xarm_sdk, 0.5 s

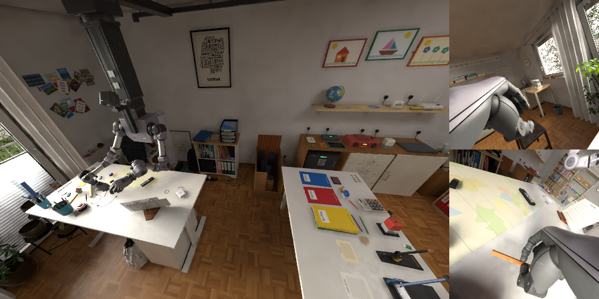R 382 -392 18, 0 0 -100, -26 96 0, 0, tips 15 37 108, 21 53 110, 5 44 66, -12 42 59, -27 38 54. L 599 176 409, 38 -50 -78, -81 22 -54, 22, tips 15 -29 124, 22 -65 126, 5 -65 125, -11 -40 66, -27 -37 60. Base. Camera 1076 1164 1220, -79 -24 -57, -26 96 -6
right.set_servo_cartesian([382.0, -391.6, 17.9, -179.9, -0.3, -164.7])
right.set_gripper_position(0)
right.move_thumb(15.4, 36.9, 107.9)
right.move_index(21.3, 52.6, 109.8)
right.move_middle(5.0, 44.2, 66.0)
right.move_ring(-11.6, 42.0, 58.9)
right.move_little(-27.3, 38.3, 53.7)
left.set_servo_cartesian([598.9, 176.5, 408.9, -145.1, -18.6, -117.8])
left.set_gripper_position(193)
left.move_thumb(15.2, -28.7, 124.2)
left.move_index(22.1, -65.4, 125.5)
left.move_middle(5.0, -65.5, 125.4)
left.move_ring(-11.3, -40.0, 66.1)
left.move_little(-27.0, -37.5, 59.5)
base.move(0.0, 0.0, 0.0)

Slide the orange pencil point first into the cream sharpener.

right.set_servo_cartesian([413.5, -357.8, 94.0, -181.0, -4.4, -180.7])
right.move_thumb(16.5, 42.1, 105.7)
right.move_index(21.4, 47.9, 106.4)
right.move_middle(5.0, 44.4, 62.7)
right.move_ring(-11.6, 42.6, 57.3)
right.move_little(-27.2, 38.8, 52.1)
left.set_servo_cartesian([597.4, 130.3, 406.7, -137.1, -19.0, -129.1])
left.set_gripper_position(189)
left.move_thumb(15.3, -28.6, 124.2)
left.move_index(21.8, -65.5, 125.5)
left.move_ring(-11.5, -39.7, 65.4)
left.move_little(-27.3, -37.4, 58.9)
base.move(0.1, 0.0, 0.0)
